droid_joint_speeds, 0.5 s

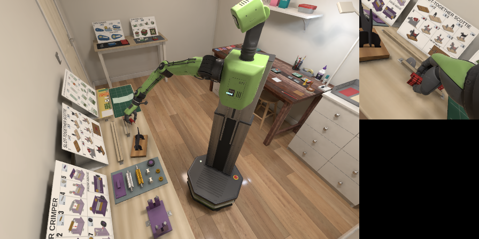R joints -43 68 54 24 86, 240 -680 42, 14 4 -99, 92 -37 11, 24, tips 15 27 124, 23 66 125, 7 66 125, -10 40 59. Torso joints 810. Base. Camera 867 105 940, -63 -36 -69, -49 87 0

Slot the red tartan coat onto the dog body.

[-0.03, 0.03, -0.01, 0.04, 0.06, 0.91, 0.000, 0.000, 0.000, 0.000, 0.000, 0.000, 0.000, 0.000, 0.000, 0.000, 0.002, -0.003, -0.006, 0.000, 0.000, 0.000]
